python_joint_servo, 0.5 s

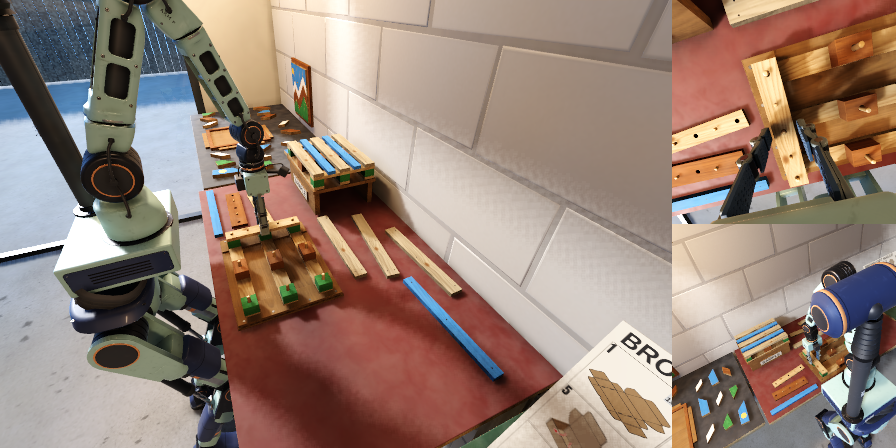R joints -6 17 5 141 -5 22 17, 322 58 66, 0 -1 -100, -1 -100 1, 46. Torso joints 352. Base. Camera 222 -754 630, 31 75 -59, 92 -39 -1
arm.servo_j([-0.112, 0.303, 0.095, 2.467, -0.095, 0.380, 0.305])
arm.gripper.move(0.046)
torso.move(0.352)
base.move(0.000, 0.000, 0.000)

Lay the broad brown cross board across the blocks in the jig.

arm.servo_j([-0.181, 0.182, 0.104, 2.454, -0.049, 0.512, 0.492])
arm.gripper.move(0.072)
